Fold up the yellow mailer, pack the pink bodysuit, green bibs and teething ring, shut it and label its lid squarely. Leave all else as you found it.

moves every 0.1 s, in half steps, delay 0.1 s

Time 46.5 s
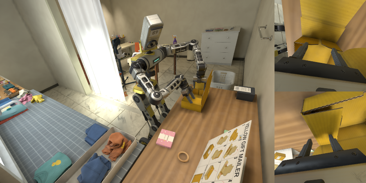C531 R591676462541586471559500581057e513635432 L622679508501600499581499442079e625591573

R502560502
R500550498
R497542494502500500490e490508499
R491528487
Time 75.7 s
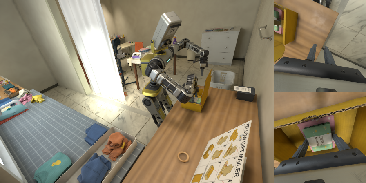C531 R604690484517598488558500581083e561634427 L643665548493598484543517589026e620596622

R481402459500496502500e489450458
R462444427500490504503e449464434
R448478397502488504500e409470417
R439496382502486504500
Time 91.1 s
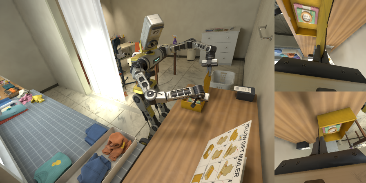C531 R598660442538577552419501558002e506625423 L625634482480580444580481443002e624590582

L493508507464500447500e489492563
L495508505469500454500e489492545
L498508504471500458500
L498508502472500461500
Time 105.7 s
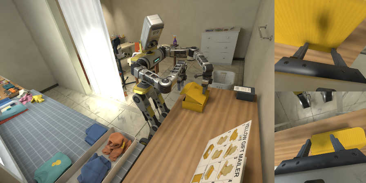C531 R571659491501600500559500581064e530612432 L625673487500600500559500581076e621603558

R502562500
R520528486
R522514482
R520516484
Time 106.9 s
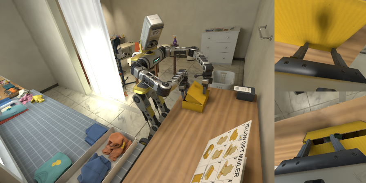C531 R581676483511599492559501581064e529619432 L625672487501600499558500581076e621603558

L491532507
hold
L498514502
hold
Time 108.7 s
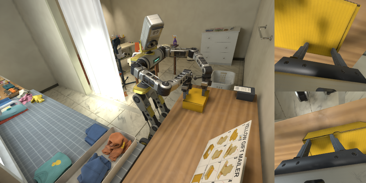C531 R582676481500600500558500582064e529619433 L624677488500600500558500582076e621605557

R500464500 L502458500
R500462500 L500460500500500500500
R500482500 L500480500
R500496500
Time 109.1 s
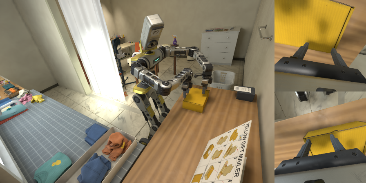C531 R582671481500600500558500582064e529617433 L624671488500600500558500582076e621603558

hold
hold
hold
R496474467503500490479 L526482515474480501492
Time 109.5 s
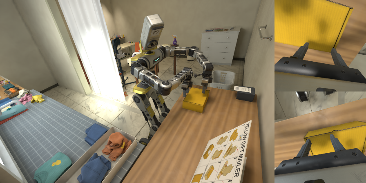C531 R582671481500600500558500582064e530617433 L624670487500600500558500582076e621602558

R494452433508502483460 L555464529447462502484
R502452410509502479460 L579470533435452503500e511512648
R514466401509502479466 L592490527433452504492e497520629
R520474394509502479500e430486464 L600502522435454505500e485530609
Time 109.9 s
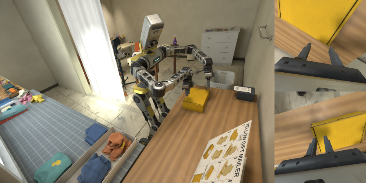C531 R583662467512599505558489581024e519614424 L637665493504593464534532588052e624603579

R520476400506500481500 L602504522435454503492
R513484437503500488500 L602500522436452501500
R505496478 L602502522435452503492
L602502520435452503500
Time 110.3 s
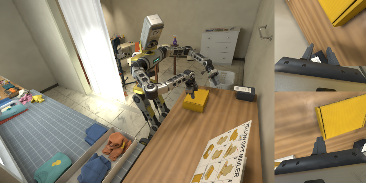C531 R586658450523597509556479580000e506611419 L659666497521567429504572570036e620611599

L598502520437454503493
L577500515449464502500e480562502
L555502508464474500500e472580495
L545502507472480499500e463592488
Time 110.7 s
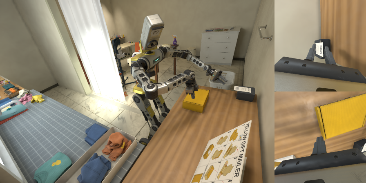C531 R586658450523597509556479580000e506611419 L677666501543536417487593534029e616621604

L543502509474480501500e458594479
L539502513476482501500e459580473
L525502509484488500500
L514500504492494499500
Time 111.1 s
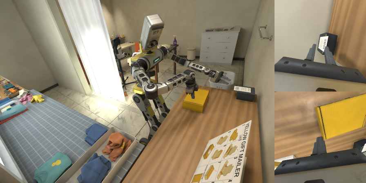C531 R586658450523597509556479580000e506611419 L685667503554522419483597514029e608640600

hold
hold
hold
hold
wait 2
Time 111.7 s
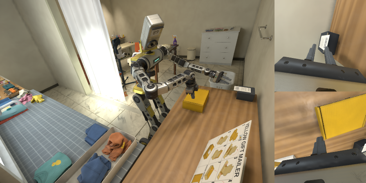C531 R586658450523597509556480580000e506611419 L686667503555520419483598512029e606643598

L498498498
hold
L500500500
hold
hold
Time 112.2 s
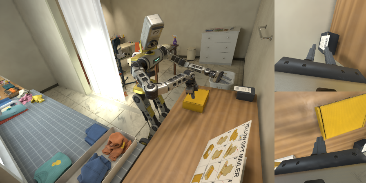C531 R586658450523597509556480580000e506611419 L686667503555520419483598512029e606643598

L510518487
L524546471
L534558454500498500500
L539546444
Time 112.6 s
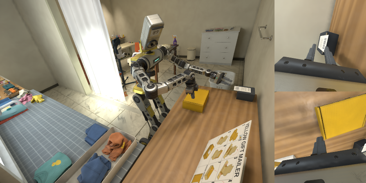C531 R586658450523597509556480580000e506611419 L689671500555520419483598512029e604648590

L527524455500500500500
L511510477
L504502496
hold
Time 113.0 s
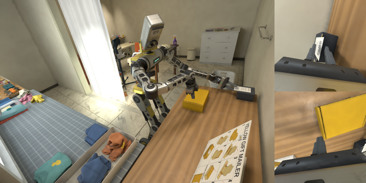C531 R586658450523597509556480580000e506611419 L694678492555520419483598512029e604649572

hold
L502500500500500500471
hold
hold
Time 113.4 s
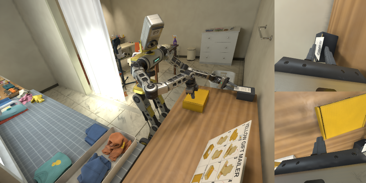C531 R586658450523597509556480580000e506611419 L694678492555520419483598512020e604649572

hold
hold
hold
L493478505
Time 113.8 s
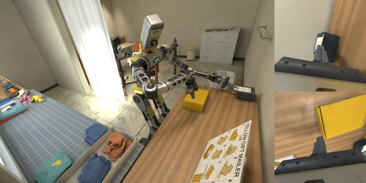C531 R586658450523597509556479580000e506611419 L694676492555519419484598512000e604649572

L487446511
L480426516
L476434513500500500500e538444585
L483460508e530450558
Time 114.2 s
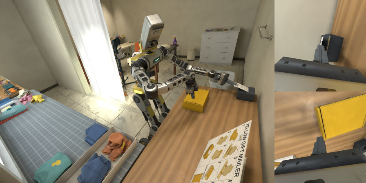C531 R586658450523597509556479580000e506611419 L692667494556520419483598512000e607645584

L491484505e513474524
Le501494506
hold
hold
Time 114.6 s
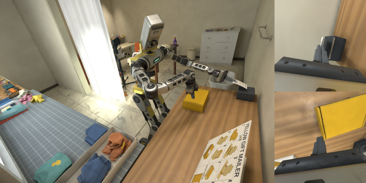C531 R586658450523597509556479580000e506611419 L690661495556520419483598512000e611638591

L500500500
L496500500
L482498496
L467494492
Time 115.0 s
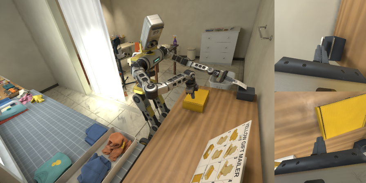C531 R586658450523597509556480580000e506611419 L690662495556520419483598512000e611638592

L458496495
L458500499
L458504497
L450502494
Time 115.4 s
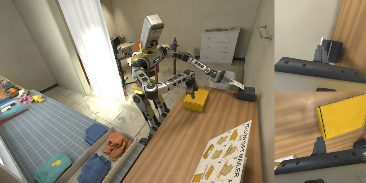C531 R586658450523597509556480580000e506611419 L682661494556519419483598512000e616626597

L419498490
L391496487
L377496486
L375496485
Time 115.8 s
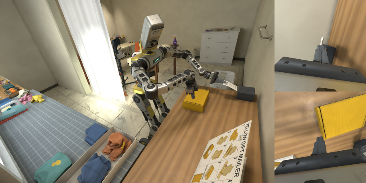C531 R586658450523597509556480580000e506611419 L665660492556519419483598512000e617621600

L375494485
L375494483
L377496484
L377498484
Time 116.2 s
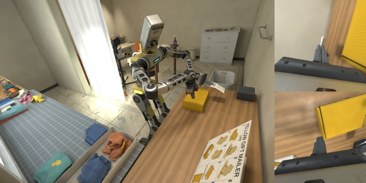C531 R586658450523597509556480580000e506611419 L638659489556520419483598512000e617622600

L377502486e495538455
L377508486
L379514484
R509500507498500500500 L389520487
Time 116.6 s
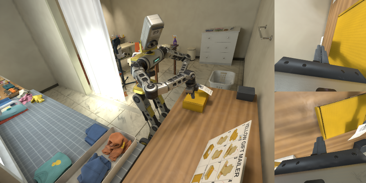C531 R586658450523597509556480580000e506611419 L611660486556520419483598512000e615631591

R546500538491500505500 L432526492
R583500568485500510500 L478534499e489518487
R601500584482500514500 L498538504
R595506582482500512500 L495534505
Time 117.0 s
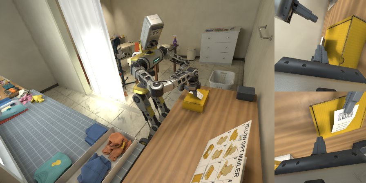C531 R595658458519598503557486581000e520611424 L596665484556520419483598512000e611641583

R571530567485500508500 L493532505
R547548546489500507500 L496528504
R524540523 L496520502
R507518507 L496512502
